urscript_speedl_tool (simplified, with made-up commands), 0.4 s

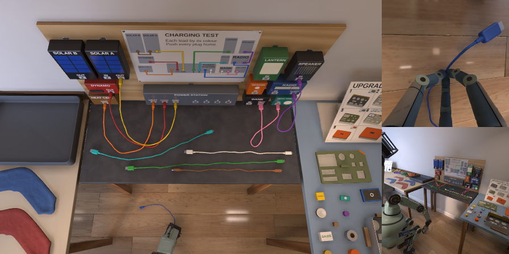R -133 1818 -97, -19 93 -32, -86 0 51, 2, tips 0 -6 148, 8 5 148, -10 7 148. Base. Camera 1877, 1 94 35, 100 -1 0

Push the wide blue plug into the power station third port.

speedl(in_tool([0.013, 0.010, -0.084, 0.00, 0.00, 0.00]), a=5)
rq_move(229)
set_thumb([0.000, 0.000, 0.000])
set_index([0.000, 0.000, 0.000])
set_middle([0.000, 0.000, 0.000])
set_base([0.000, 0.000, 0.000])
